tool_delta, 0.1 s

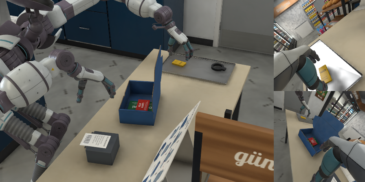R -225 900 1270, 0 100 0, 95 0 31, 119, tips 21 -14 152, 30 130 153, 6 130 155. L 202 1017 1819, 2 100 -1, -83 2 55, 91, tips 21 -2 153, 29 -113 155, 6 -114 154. Base. Camera 1084, -3 57 82, 100 4 0

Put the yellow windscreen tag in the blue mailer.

R500500500t500500501i500500501m500500500 L502499528499503499499t499500500i500500500m500500500 B500500500
